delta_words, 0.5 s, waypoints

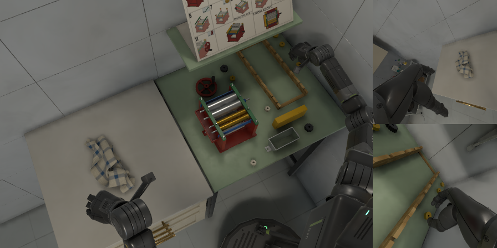R 467 1267 887, 22 97 14, -53 0 85, 33, tips 15 23 124, 23 70 125, 7 71 125, -10 40 66, -22 39 59. L -232 941 173, 0 100 0, 89 0 -45, 96, tips 15 12 123, 21 -106 124, 4 -106 125, -13 -107 122, -28 -104 102. Base. Camera 1329, -3 91 42, 100 3 0

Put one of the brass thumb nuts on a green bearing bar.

R right 14 down 19 away 13 tipaway 1 cw 6 tipright 1 open 1t500500500i500500500m500501501r500500499l500500500 L right 0
